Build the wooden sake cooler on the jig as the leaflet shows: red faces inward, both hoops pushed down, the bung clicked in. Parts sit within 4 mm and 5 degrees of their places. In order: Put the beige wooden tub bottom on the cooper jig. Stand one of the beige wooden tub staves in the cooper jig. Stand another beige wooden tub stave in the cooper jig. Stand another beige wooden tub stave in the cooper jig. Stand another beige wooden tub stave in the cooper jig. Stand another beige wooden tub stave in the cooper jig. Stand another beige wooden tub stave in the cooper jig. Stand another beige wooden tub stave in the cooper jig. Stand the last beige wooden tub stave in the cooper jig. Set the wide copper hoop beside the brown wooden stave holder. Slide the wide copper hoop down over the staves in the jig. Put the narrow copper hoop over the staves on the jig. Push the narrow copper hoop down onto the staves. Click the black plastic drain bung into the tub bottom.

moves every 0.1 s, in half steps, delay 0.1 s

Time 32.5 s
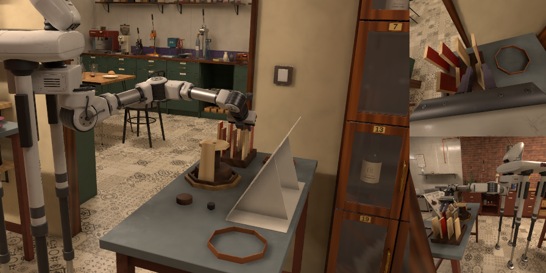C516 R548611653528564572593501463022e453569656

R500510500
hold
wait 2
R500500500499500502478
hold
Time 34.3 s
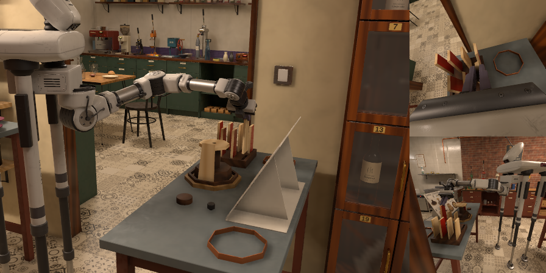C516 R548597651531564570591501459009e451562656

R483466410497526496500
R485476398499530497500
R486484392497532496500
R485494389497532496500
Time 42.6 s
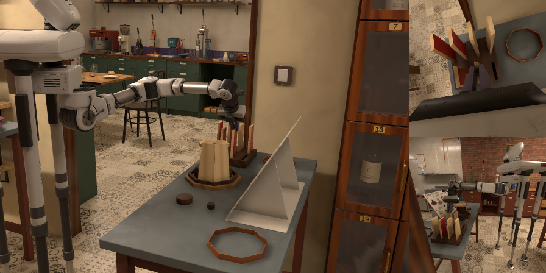C516 R537611658520582553593501463009e443569666

R498448499
R500450500500502500500
R503466499500510500500
R504484497500520500500
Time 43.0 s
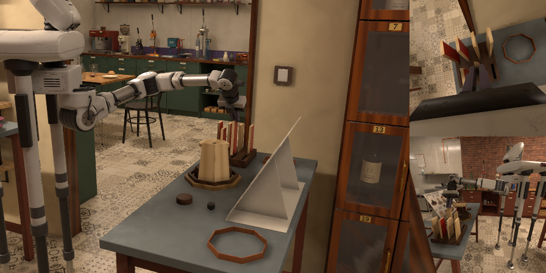C516 R537601658522582552591501460009e443564665

R504490497500530500500
R504490497500534500500
R505488496502536501500
R505488494502538501500
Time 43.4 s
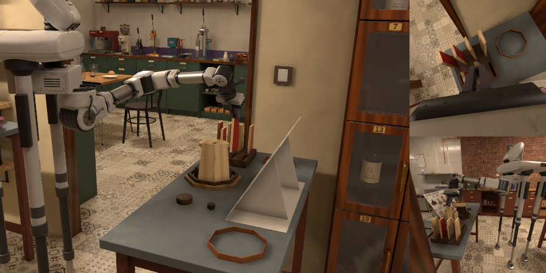C516 R538599657532582547581501442009e439564668

R506488492500538500500
R505490491500538500500
R505490491502538501500
R505490489502538501500
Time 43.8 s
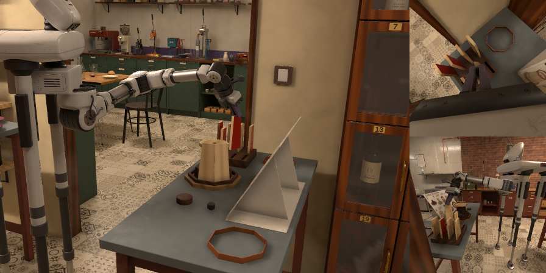C516 R539597655544582536561502421009e433565671

R505488489500538500500
R505488489500538500500
R506488488502538501500
R507490486502536501500
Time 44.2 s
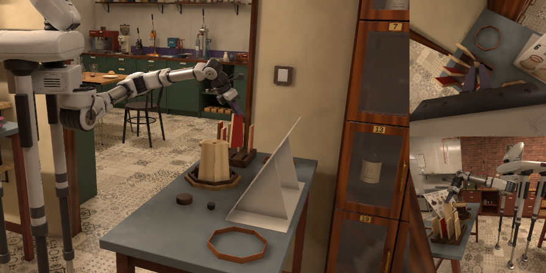C516 R540594653552582523536503407009e429567674

R505492487500536500500
R505490487501538498500
R505490487503538499500
R505490482502538501500
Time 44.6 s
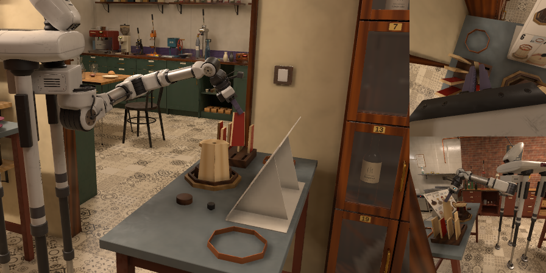C516 R541592650556582508509504400009e427569676

R503492481500538500500
R503492481501536498500
R503492481501536498500
R502494479502538501500
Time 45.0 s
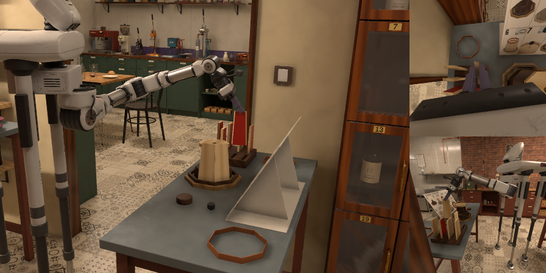C516 R542590645557582491477505403009e428573676

R502494479502538501500
R500494478500538500500
R500494478501538498500
R499496475503538499500
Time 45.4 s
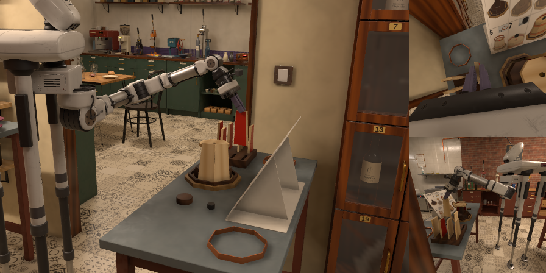C516 R542589640552582475450505413009e431576675

R499498472503536499500
R499498472500536500500
R497498471500538500500
R495500470500538500500
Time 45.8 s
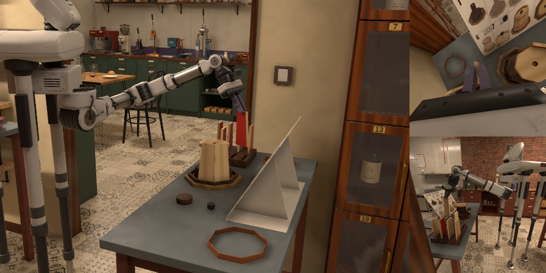C516 R542588635545582464431506428009e434577673

R494502468501538498500
R494502468501536498500
R493504465501536498500
R492506462500538500500
